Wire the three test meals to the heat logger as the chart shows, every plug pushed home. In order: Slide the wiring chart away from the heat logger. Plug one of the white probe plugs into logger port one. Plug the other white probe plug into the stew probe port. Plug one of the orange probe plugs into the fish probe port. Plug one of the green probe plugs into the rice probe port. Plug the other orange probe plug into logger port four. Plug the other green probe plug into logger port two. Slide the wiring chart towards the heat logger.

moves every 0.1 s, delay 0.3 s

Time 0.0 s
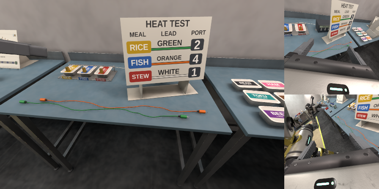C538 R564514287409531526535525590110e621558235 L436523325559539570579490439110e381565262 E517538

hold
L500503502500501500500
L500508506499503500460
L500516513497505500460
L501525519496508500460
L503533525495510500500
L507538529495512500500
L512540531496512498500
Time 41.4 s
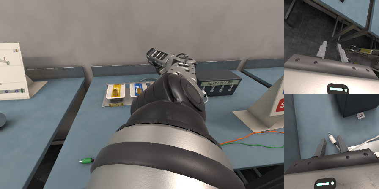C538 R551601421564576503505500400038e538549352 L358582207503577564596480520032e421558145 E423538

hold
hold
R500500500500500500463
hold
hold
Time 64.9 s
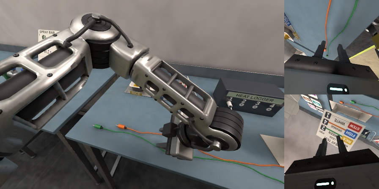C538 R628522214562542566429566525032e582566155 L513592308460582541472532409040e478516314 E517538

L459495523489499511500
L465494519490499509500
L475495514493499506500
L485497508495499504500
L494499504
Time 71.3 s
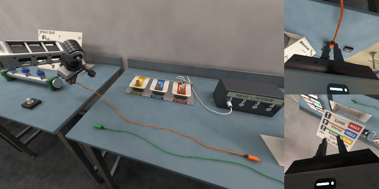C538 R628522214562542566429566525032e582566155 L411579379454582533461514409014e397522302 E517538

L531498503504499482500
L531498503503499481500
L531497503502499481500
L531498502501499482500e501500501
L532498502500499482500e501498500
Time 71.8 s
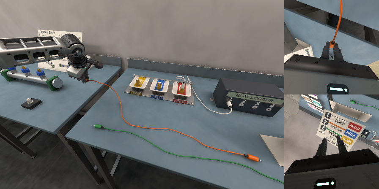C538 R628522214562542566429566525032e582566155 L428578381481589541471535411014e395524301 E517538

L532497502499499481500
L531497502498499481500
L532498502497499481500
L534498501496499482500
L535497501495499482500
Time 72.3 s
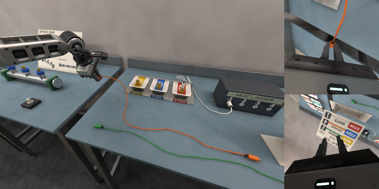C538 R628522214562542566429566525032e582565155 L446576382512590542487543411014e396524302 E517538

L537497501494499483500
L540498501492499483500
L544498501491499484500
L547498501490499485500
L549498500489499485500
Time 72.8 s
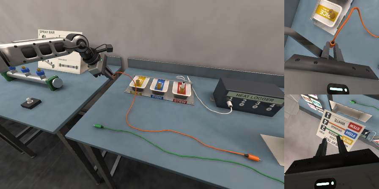C538 R628522214562542566429566525032e582565155 L464575383541584535504537407014e400526305 E517538

L550498500489499485500
L550498501490499485500e528507515
L544498501491499487500
L536498501492499489500
L525499500494499491500
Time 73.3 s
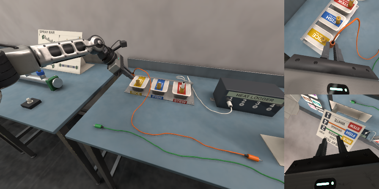C538 R628522214562542566429566525032e582565155 L490574383563575520513515402014e412531314 E517538

L515500500497499494500
L507499500
hold
hold
hold
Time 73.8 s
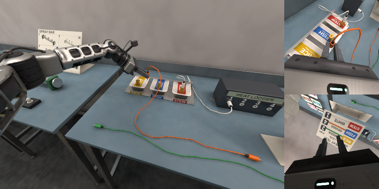C538 R628521214562542566429566525032e582565154 L507573383576564512516500401014e422534319 E517538

L504502501
L510504502
L519508504
L525510505
L527511504500500499500
L524510504
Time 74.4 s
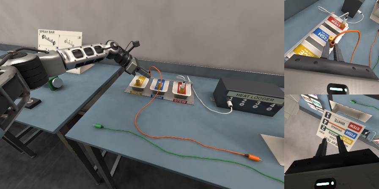C538 R628521214562542566429566525032e582565155 L510574384576563513517500401014e425535320 E517538

L517509503
L510508502
L504508501
L501509500
L500508500
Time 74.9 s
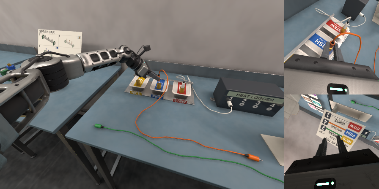C538 R628521214562542566429566525032e582565155 L522579386577563512516500401014e436538322 E517538

L500507500
hold
hold
hold
hold
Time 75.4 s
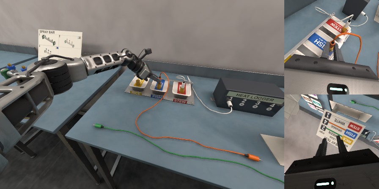C538 R628521214562542566429566525032e582565155 L523582387577562513517500401014e438540322 E517538

L500505500
L500507500
L500509500
L500510500
L500512500
L500514500
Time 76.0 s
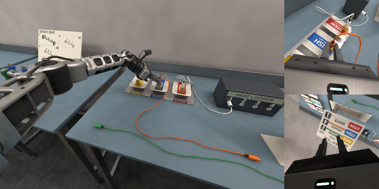C538 R628521214562542566429566525032e582565155 L523583387577562513517500401014e438541322 E517538

L500516500
L500517500
hold
L500513500
L500507500
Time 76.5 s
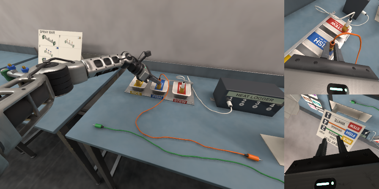C538 R628521214562542566429566525032e582565155 L523584387578561513517500401014e438542322 E517538

L500501500
L500499500
L500498500
hold
L499497500
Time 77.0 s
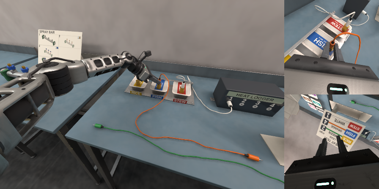C538 R628521214562542566429566525032e582565155 L523584386577562513517500401014e438541322 E517538

hold
hold
L499499500
L499501500500500500518
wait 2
L500502499
L500501499
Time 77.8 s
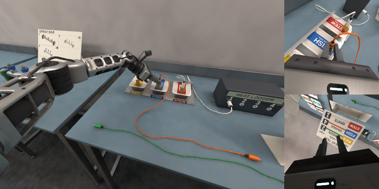C538 R628521214562542566429566525032e582565154 L523584386577563513516500401019e438541322 E517538

L497498499
L492493499
L485491497
L480490495500500501508
L473491491501501504500
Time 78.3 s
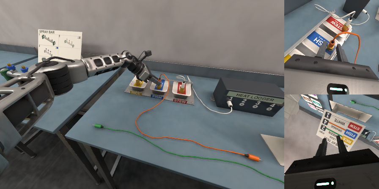C538 R628521214562542566429566525032e582565155 L523584386577563513517500401032e437541322 E517538

L468492485502502508500
L465494479503503512500
L465497474504503515500e468475487
L467500472505503516500
L469502473505504517500
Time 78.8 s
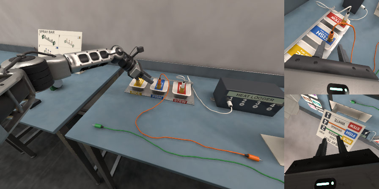C538 R628521214562542566429566525032e582565154 L510579382573567513515502401040e425536319 E517538

L474504476504504519500
L479505479504504519500
L482505482503503519500
L483506483501503520500
L484506484501502520500
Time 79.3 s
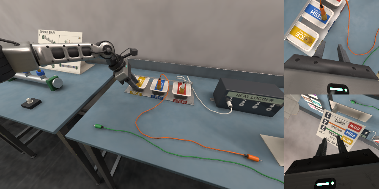C538 R628522214562542566429566525032e582566155 L493580368550585516507515401040e411525313 E517538

L485505484501502519500
L485504484501502519500e512486503
L485505484501501520500e514485503
L485505484501501520500e515488504
L485505483500501519500e515489504
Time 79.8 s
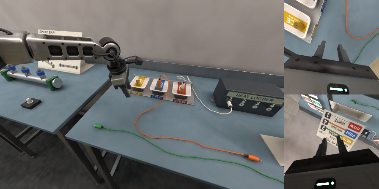C538 R628522214562542566429566525032e582566155 L484582359518597518496519402040e412518313 E517538

L484505482500501519500
L484505481500501520500
L483505479499501520500
L482505477499501519500
L481506474498502519500
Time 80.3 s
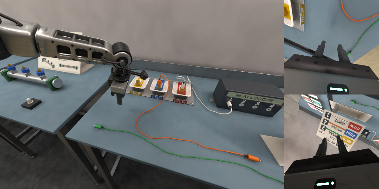C538 R628522214562542566429566525032e582566155 L475585350483597520487517402040e420512314 E517538

L480506472497502518500
L480507471496502517500
L481506473496502514500
L486505479497501510500e509500502
L491503486498501506500
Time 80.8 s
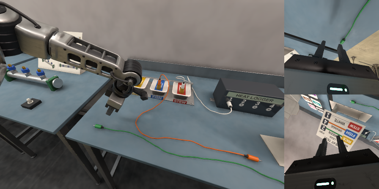C538 R628522214562542566429566525032e582566155 L466588338453586519479510403040e428510317 E517538

L496501493498500503500
hold
hold
hold
L499504501
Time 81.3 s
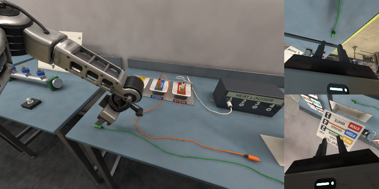C538 R628522214562542566429566525032e582566155 L459590327438577516475500403040e432510318 E517538

L496508501500500500492
L491513502
L489517502500500500493
L489519502
L491519502e494514502
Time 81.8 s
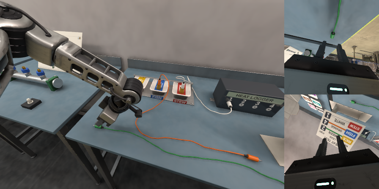C538 R628522214562542566429566525032e582566155 L457593327437576515476500403032e432511318 E517538

L494517502e492515502
L496513501e495515502
L499509500
L500506500
hold
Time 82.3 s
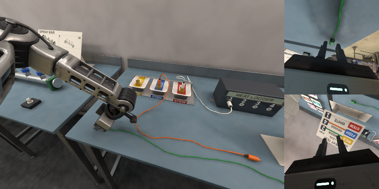C538 R628522214562542566429566525032e582566155 L452602328437576515476500403029e429517319 E517538

hold
L500500500500499500471
hold
hold
hold
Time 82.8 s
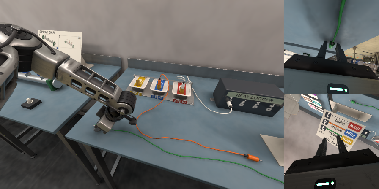C538 R628522214562542566429566525032e582566155 L452604328437576515476500403029e428520319 E517538

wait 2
L500496500
L500492500
L500484502499500499500
L499476504498500498500
L496468508496500496500
L494463513494500495500
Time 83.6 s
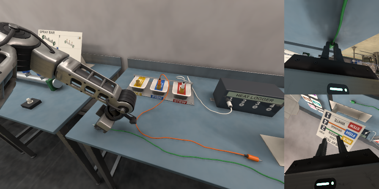C538 R628522214562542566429566525032e582566155 L452602328437576515477500403014e428519319 E517538

L490460518492501493500
L486460522493502491500
L479464525495504491500
L472469526498507493500
L465477527502510495500
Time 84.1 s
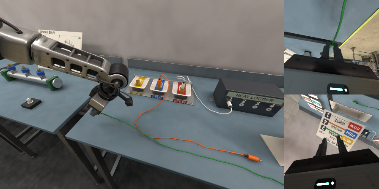C538 R628522214562542566429566525032e582566155 L450585334444583508475493403014e416511313 E517538

L459485528505511497500e469506476
L456495528507510500500e472509477
L455501528508509502500e474518480
L455507529508507504500e478524484
L454512529508504506500e484523488
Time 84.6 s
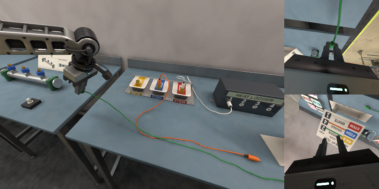C538 R628522214562542566429566525032e582566155 L434570348457589513461495408014e398511300 E517538

L455514528507501507500e491518494
L457515528505498508500e497514500
L461514525503496508500e502510505
L467512521501496507500
L478508515500497505500
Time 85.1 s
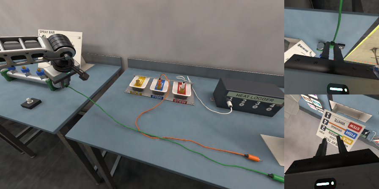C538 R628522214562542566429566525032e582566155 L409574364453583529452504412014e388522293 E517538

L487505509499498504500
L494502504
hold
L500500500
hold
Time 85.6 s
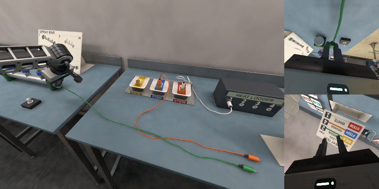C538 R628522214562542566429566525032e582566155 L393580373442577527458500409014e391524296 E517538

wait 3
L502500501501500498500
L505500501502499495500
L508500502503498491500
L511500503504497488500
L514500503505496485500
